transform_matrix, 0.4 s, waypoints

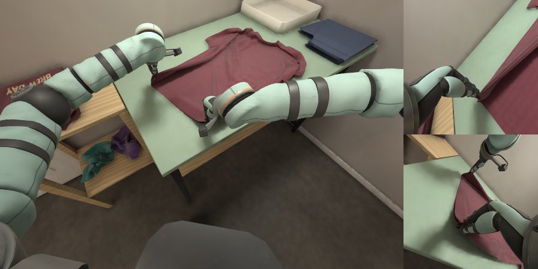R 493 48 68, 7 4 -100, 86 50 9, 0, tips 12 34 106, 19 44 106, 6 47 107. L 688 289 77, 9 7 -99, -76 -64 -11, 0, tips 10 -39 105, 18 -38 104, 3 -42 106. Base. Camera 182 13 476, 52 11 -85, 15 -99 -3
right matrix: -0.502 0.862 0.075 0.493 0.865 0.500 0.042 0.048 -0.001 0.086 -0.996 0.068; gripper: 0.000; thumb: 0.012 0.034 0.106; index: 0.019 0.044 0.106; middle: 0.006 0.047 0.107
left matrix: 0.645 -0.759 0.086 0.688 -0.764 -0.641 0.074 0.289 -0.001 -0.114 -0.994 0.077; gripper: 0.000; thumb: 0.010 -0.039 0.105; index: 0.018 -0.038 0.104; middle: 0.003 -0.042 0.106
base: 0.000 0.000 0.000

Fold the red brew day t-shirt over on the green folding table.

right matrix: -0.474 0.875 0.095 0.495 0.881 0.471 0.050 0.047 -0.001 0.107 -0.994 0.082; thumb: 0.017 0.072 0.086; index: 0.015 0.021 0.093; middle: 0.004 0.031 0.099
left matrix: 0.630 -0.769 0.109 0.697 -0.777 -0.624 0.086 0.296 0.002 -0.139 -0.990 0.091; thumb: 0.017 -0.072 0.086; index: 0.014 -0.019 0.093; middle: 0.004 -0.029 0.099
